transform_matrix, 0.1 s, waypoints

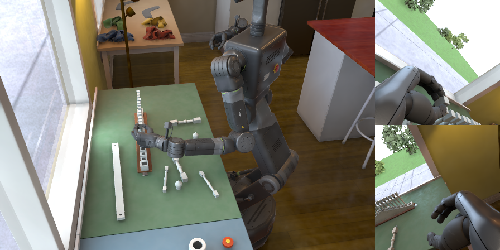R 370 -294 1077, -22 84 -50, 97 25 0, 24, tips 15 27 124, 24 66 125, 6 66 125, -10 40 66, -22 39 59. L 274 484 995, 82 -56 -8, -57 -82 2, 10, tips 15 -33 124, 24 -57 125, 7 -59 125, -10 -43 56, -22 -42 51. Base. Camera -608 1332 1893, 48 -65 -59, -81 -59 0
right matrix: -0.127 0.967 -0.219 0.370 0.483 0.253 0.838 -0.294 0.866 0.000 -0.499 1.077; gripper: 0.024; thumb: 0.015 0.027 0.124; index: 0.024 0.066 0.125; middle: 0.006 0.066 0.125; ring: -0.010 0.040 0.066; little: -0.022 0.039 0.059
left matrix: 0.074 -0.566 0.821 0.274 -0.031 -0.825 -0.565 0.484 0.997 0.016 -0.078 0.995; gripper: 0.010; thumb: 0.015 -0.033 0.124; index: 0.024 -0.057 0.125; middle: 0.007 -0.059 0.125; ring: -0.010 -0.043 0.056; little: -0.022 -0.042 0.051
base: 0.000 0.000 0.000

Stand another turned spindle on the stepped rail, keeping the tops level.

right matrix: -0.126 0.967 -0.220 0.370 0.484 0.253 0.838 -0.294 0.866 -0.001 -0.500 1.077; thumb: 0.016 0.027 0.124; index: 0.024 0.067 0.125; middle: 0.006 0.067 0.125; little: -0.021 0.039 0.058
left matrix: 0.083 -0.594 0.800 0.276 -0.017 -0.804 -0.595 0.483 0.996 0.035 -0.077 0.991; gripper: 0.000; thumb: 0.017 -0.054 0.117; index: 0.022 -0.047 0.121; middle: 0.006 -0.049 0.121
